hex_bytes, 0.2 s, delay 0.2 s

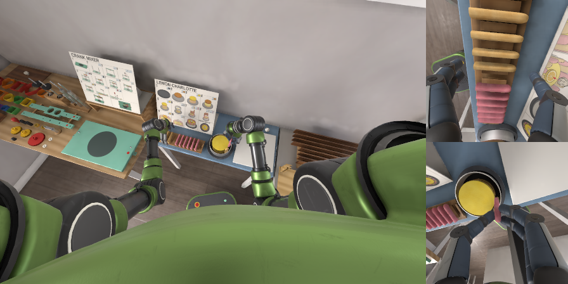R 104 752 360, -2 100 0, 88 2 -48, 5, tips 0 -11 145, 12 11 147, -12 12 146. L -296 879 458, 0 100 0, 29 0 96, 116, tips 0 67 146, 12 -65 147, -12 -66 147. Base. Camera 933, 0 91 42, 100 0 0

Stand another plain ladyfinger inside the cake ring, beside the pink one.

7FB7FC88B78C810801FFF8008008008008008008008008008018058868008007F24DF8007B980280084A80180084B801800800800
